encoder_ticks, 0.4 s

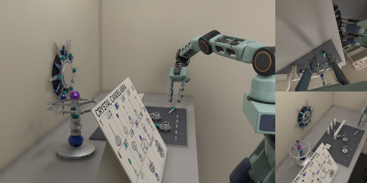R joints 53 79 -27 37 48 106 38, 390 -419 859, 9 67 -74, -95 28 13, 35. Torso joints 354. Base. Camera 338 1184 1268, 15 -96 -23, -99 -16 2
2651,2946,1742,2468,2591,3258,2481,35,354,0,0,2048

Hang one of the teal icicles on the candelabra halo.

2726,2979,1803,2469,2645,3304,2426,35,354,0,0,2048
